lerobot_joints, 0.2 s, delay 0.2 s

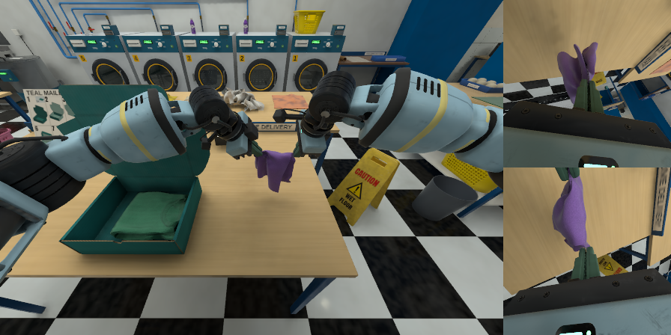R joints 122 34 -88 97 -103 82 -26, 596 -139 209, 40 6 -91, 92 0 40, 1. L joints 112 22 -79 89 -100 63 -30, 601 -20 209, 34 -51 -79, 92 0 40, 2. Torso joints 419. Base. Head 0 42. Camera 191 0 513, 74 0 -67, 0 -100 0
{"right_j1.pos": 122.1, "right_j2.pos": 33.8, "right_j3.pos": -87.7, "right_j4.pos": 97.1, "right_j5.pos": -103.3, "right_j6.pos": 81.7, "right_j7.pos": -26.2, "right_grip.pos": 1, "left_j1.pos": 112.2, "left_j2.pos": 22.3, "left_j3.pos": -78.7, "left_j4.pos": 88.8, "left_j5.pos": -99.8, "left_j6.pos": 62.5, "left_j7.pos": -29.9, "left_grip.pos": 2, "t1.pos": 419.1, "forward.pos": 0.0, "left.pos": 0.0, "turn_left.pos": 0.0, "pan.pos": -0.1, "tilt.pos": 42.0}

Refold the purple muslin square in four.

{"right_j1.pos": 120.6, "right_j2.pos": 36.1, "right_j3.pos": -88.6, "right_j4.pos": 103.4, "right_j5.pos": -106.5, "right_j6.pos": 80.4, "right_j7.pos": -21.7, "right_grip.pos": 1, "left_j1.pos": 110.6, "left_j2.pos": 24.3, "left_j3.pos": -80.1, "left_j4.pos": 94.6, "left_j5.pos": -103.8, "left_j6.pos": 61.0, "left_j7.pos": -25.6, "left_grip.pos": 2, "t1.pos": 418.7, "forward.pos": 0.0, "left.pos": 0.2, "turn_left.pos": 0.0, "pan.pos": -0.1, "tilt.pos": 42.0}
